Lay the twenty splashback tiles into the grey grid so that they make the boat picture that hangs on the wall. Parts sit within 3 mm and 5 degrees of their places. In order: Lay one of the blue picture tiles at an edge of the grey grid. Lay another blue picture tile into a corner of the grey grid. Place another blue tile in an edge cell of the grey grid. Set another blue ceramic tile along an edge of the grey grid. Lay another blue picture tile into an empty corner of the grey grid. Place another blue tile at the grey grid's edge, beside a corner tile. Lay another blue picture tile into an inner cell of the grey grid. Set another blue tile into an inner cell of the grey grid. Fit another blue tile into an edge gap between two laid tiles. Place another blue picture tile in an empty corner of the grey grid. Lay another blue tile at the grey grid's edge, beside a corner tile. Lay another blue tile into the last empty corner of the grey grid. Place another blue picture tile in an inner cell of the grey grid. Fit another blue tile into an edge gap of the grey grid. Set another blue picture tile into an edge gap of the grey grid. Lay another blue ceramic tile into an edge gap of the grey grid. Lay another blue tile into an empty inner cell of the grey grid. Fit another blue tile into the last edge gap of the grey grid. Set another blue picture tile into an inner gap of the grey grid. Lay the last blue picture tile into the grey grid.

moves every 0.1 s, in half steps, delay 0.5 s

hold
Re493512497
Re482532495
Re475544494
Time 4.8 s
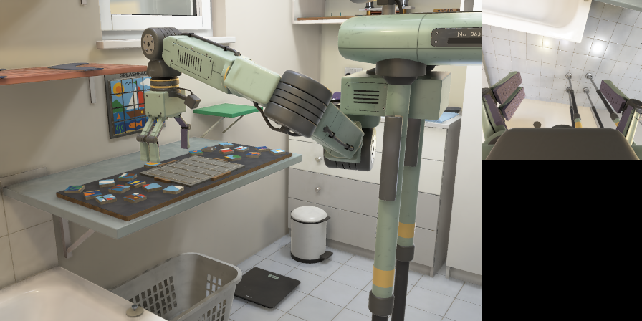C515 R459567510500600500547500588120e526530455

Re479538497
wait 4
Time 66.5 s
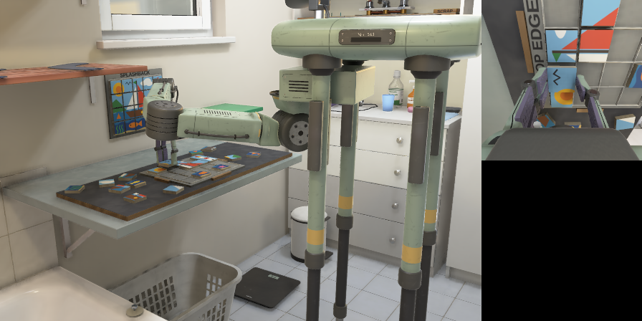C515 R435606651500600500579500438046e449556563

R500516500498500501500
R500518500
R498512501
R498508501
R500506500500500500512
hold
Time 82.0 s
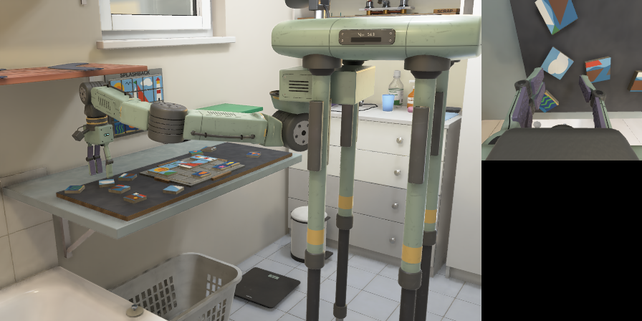C515 R387604609501600500583499445060e454555548

R491512496499492503500
R497504499
hold
hold
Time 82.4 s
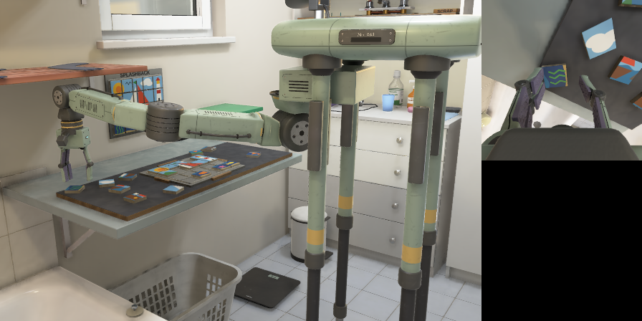C515 R372606601501600500600499492060e450556557

R498512501e502498499
R498522501
R500522500
R501516502501500502480
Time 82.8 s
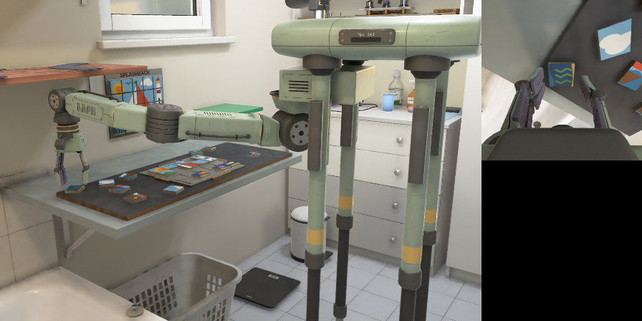C515 R370608601500600500600500498060e449557560

R500508500
hold
hold
hold
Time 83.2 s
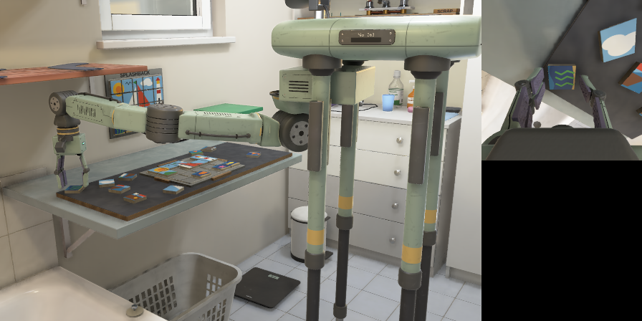C515 R370610601500600500600500498060e449557560

hold
hold
R500500500500500500492
R500498500
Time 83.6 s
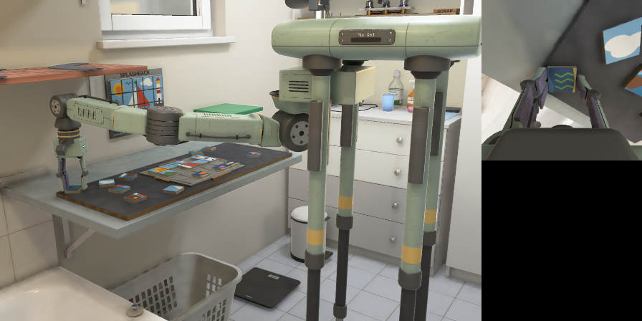C515 R370612601499600500600501498047e450559559

R500486500
R503472501500502500500
R515464502500504500500
R532462506500506500500
R560474509499512498500
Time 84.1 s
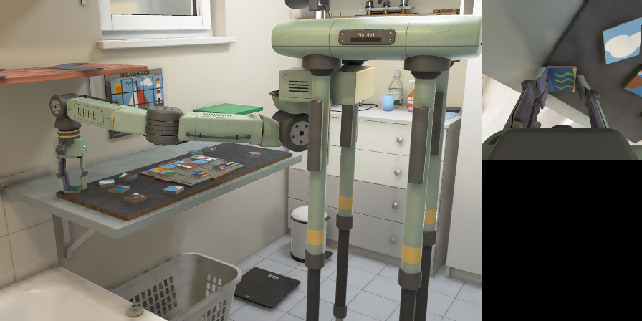C515 R370612601499600500600501498047e450559559

R588488515499518498500e524490433
R610498520501524497500e532492423
R620500521501526497500e534496426
R628500523501526497500e532500435
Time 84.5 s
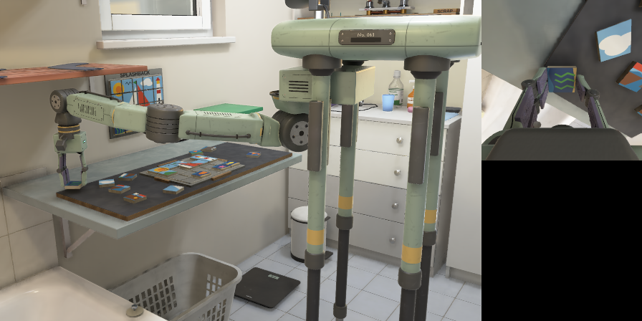C515 R370608601499600500600501497046e450557558

R625500522501526497500e530500446
R625498522501526497500e526500455
R625496522501526497500e522498464
R627496524500526496500e520496471
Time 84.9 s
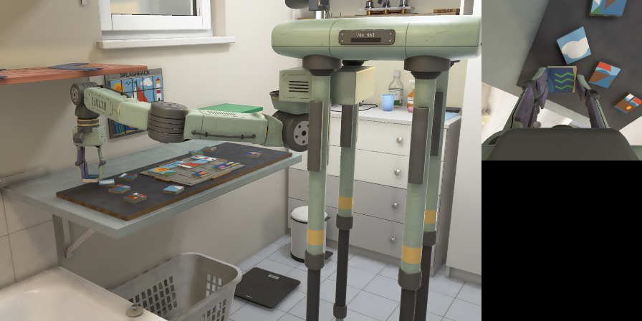C515 R387604604499600500599501485046e455554545

R624498523500526496500
R625500522501526497500
R624502521501526497500e508500490
R607506520501522497500e504496495
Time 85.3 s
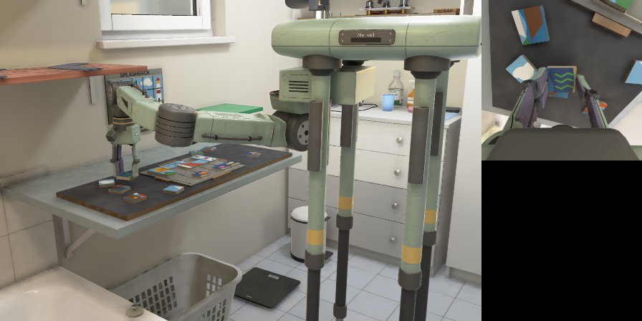C515 R413604609498600500594501467046e461554533

R583510516501518497500
R557514511501512497500
R533512507501506497500
R512508504
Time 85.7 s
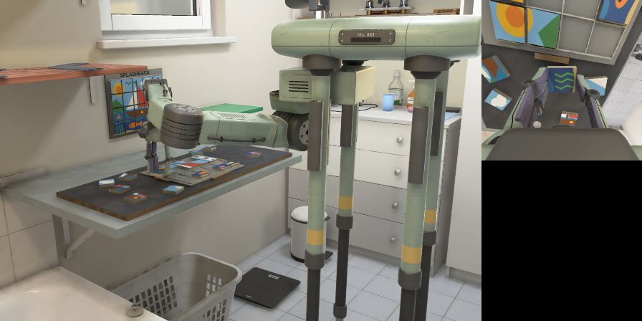C515 R439603613499600500587501450046e465554528

hold
hold
hold
R501508502
